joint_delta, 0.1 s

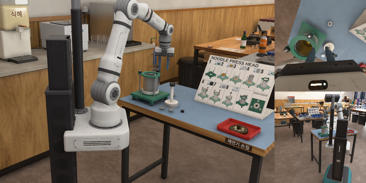R joints -46 16 100 1 64 -32, 404 358 204, -1 1 -100, 98 -22 -1, 34. Torso joints 392. Base. Camera 49 -1415 656, 11 94 -32, 99 -11 3

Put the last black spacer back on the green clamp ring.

R555483545495474533500 B500500500
